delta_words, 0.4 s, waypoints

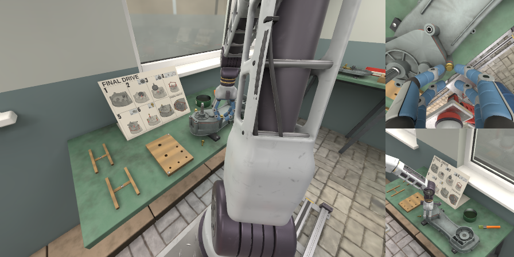R 144 364 529, -1 100 -9, 100 0 -6, 18, tips 18 -17 147, 18 17 147, -18 17 147, -18 -16 147. Base. Head -39 40. Camera 490, 0 64 77, 100 0 0

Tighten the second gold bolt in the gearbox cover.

R right 13 away 4 ccw 45 open 1t501499500i500500500m500500500r500500500 B500500500
